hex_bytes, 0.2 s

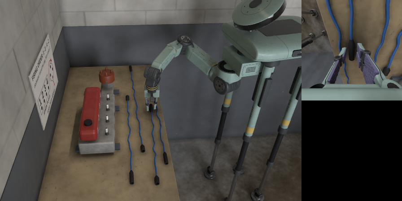R 20 1057 1358, 0 99 14, -100 0 -3, 28. Base. Camera 1091, 1 60 80, 100 -2 0

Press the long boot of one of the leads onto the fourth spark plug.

804802854800800800C4B800800800
